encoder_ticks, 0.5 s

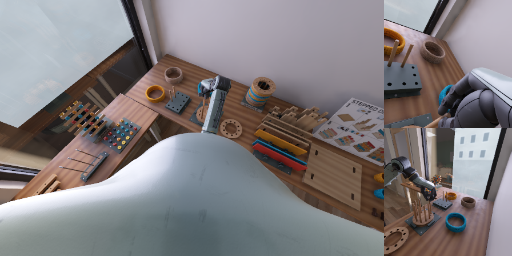R joints 10 20 98 18 -84 -27, 680 -27 999, 2 1 -100, 94 34 2, 3, tips 19 45 149, 31 66 150, 8 68 149, -13 48 77. Torso joints 753. Base. Head 5 64. Camera 92 6 1712, 43 4 -90, 9 -100 0
2166,2277,3163,2255,1088,1746,3,19,45,149,31,66,150,8,68,149,-13,48,77,753,0,0,2048,2109,2777

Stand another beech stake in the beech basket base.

2171,2270,3164,2257,1092,1739,0,19,46,148,31,65,150,8,67,149,-13,48,77,753,0,0,2048,2109,2777
